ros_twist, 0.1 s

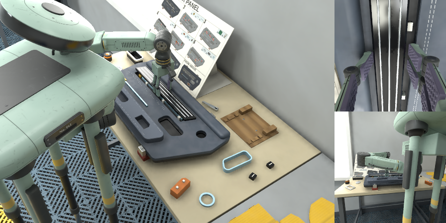R 616 13 895, -1 0 -100, -95 32 1, 55. Base. Camera -319 -746 1903, 57 45 -69, 62 -79 0

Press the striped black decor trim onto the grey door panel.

twist: {linear: {x: 0.001, y: 0.000, z: 0.051}, angular: {x: 0.00, y: 0.00, z: 0.00}}
gripper: {position: 0.065}
cmd_vel: {linear: {x: 0.000, y: 0.000}, angular: {z: 0.00}}
